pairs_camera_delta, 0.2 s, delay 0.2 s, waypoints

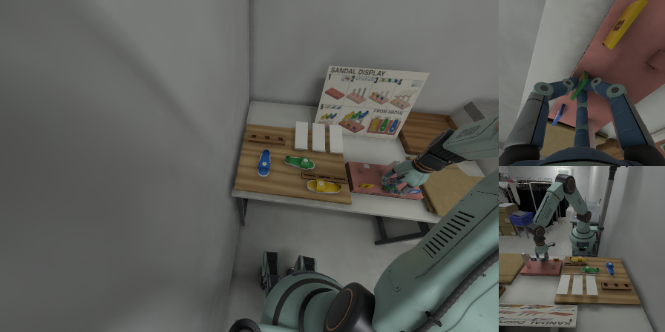R 565 84 668, 2 56 83, 13 -82 55, 4, tips 0 -14 147, 6 5 145, -7 5 145. Base. Camera 1465, 0 -52 -85

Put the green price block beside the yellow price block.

position x=+0 y=-3 z=-5 rotation rx=+0.5 ry=+0.0 rz=+0.1 grip=+54 thumb thumb_x=+0 thumb_y=-27 thumb_z=-1 index index_x=+30 index_y=+16 index_z=+1 middle middle_x=-29 middle_y=+16 middle_z=+1 | base forward=-1 left=+0 turn_left=+0.0
